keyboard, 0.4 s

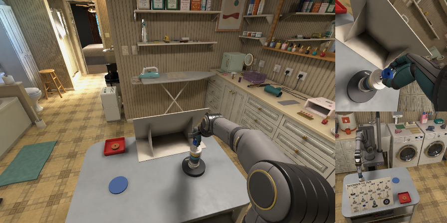R 139 496 541, 0 100 0, -10 0 100, 23, tips 13 22 104, 18 58 105, 4 56 105. Base. Camera 1537, 0 51 86, 100 0 0

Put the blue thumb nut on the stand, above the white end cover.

> f7 w1 x15
